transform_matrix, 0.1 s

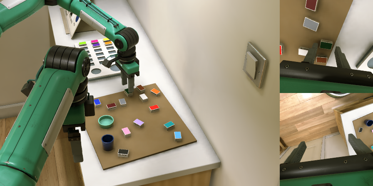R 438 -245 328, 0 0 -100, 0 100 0, 110. L 603 308 50, 0 0 -100, -37 93 0, 45. Camera 505 -909 974, 9 78 -62, 99 -13 -1
right matrix: -1.000 0.000 -0.002 0.438 0.000 1.000 -0.001 -0.245 0.002 -0.001 -1.000 0.328; gripper: 0.110
left matrix: -0.928 -0.372 0.000 0.603 -0.372 0.928 -0.002 0.308 0.001 -0.002 -1.000 0.050; gripper: 0.045

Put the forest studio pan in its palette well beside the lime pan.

right matrix: -1.000 0.000 -0.001 0.438 0.000 1.000 -0.001 -0.245 0.001 -0.001 -1.000 0.328
left matrix: -0.928 -0.373 0.002 0.603 -0.373 0.928 -0.003 0.308 -0.001 -0.004 -1.000 0.049
